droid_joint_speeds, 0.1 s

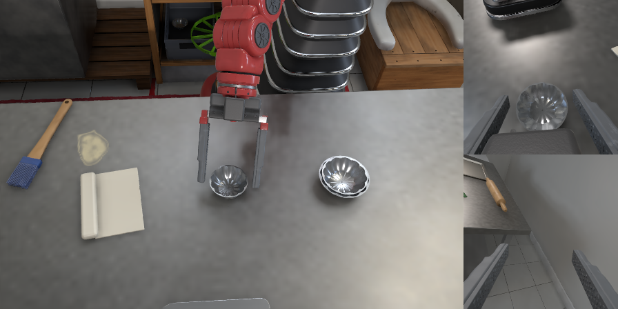R joints 2 7 -3 29 49 -28 121, 647 68 303, 55 78 -29, 83 -45 33, 80. L joints 57 0 24 24 24 -18 35, 200 701 34, 12 70 -70, 99 -17 0, 80. Torso joints 752. Camera 235 1099 642, -6 -59 -80, -100 6 2

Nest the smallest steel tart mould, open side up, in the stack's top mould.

[0.00, 0.00, 0.00, 0.00, 0.00, 0.00, 0.00, 0.00, 0.00, 0.00, 0.00, 0.00, 0.00, 0.00, 0.00, 0.06, 0.000]
